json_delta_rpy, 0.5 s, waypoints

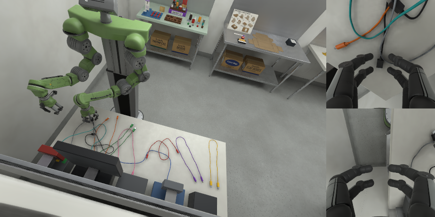R 453 -290 129, 5 0 -100, 1 100 0, 30, tips 18 -23 131, 18 23 130, -18 23 130, -18 -23 130. L 392 -64 44, -1 -1 -100, 70 -71 0, 33, tips 19 25 147, 18 -25 147, -18 -25 147, -18 24 147. Base. Camera 895 489 1124, -59 -2 -81, -22 96 14

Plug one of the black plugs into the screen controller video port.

{"right": {"position": {"x": 0.1, "y": -0.1, "z": -0.1}, "thumb": {"thumb_x": 0.0, "thumb_y": 0.2, "thumb_z": -0.9}, "index": {"index_x": 0.0, "index_y": 0.3, "index_z": -0.1}, "middle": {"middle_x": 0.0, "middle_y": 0.1, "middle_z": -0.1}, "ring": {"ring_x": 0.0, "ring_y": -0.1, "ring_z": -0.1}}, "left": {"position": {"x": -5.2, "y": -4.1, "z": -10.3}, "rotation": {"roll": 10.4, "pitch": -10.8, "yaw": -6.8}, "grip": 0.27, "thumb": {"thumb_x": 0.0, "thumb_y": 0.2, "thumb_z": 0.0}, "index": {"index_x": 0.0, "index_y": -0.8, "index_z": 0.2}, "middle": {"middle_x": 0.0, "middle_y": -0.4, "middle_z": 0.1}, "ring": {"ring_x": 0.0, "ring_y": 0.7, "ring_z": 0.1}}, "base": {"forward": 0.1, "left": 0.0, "turn_left": 0.0}}
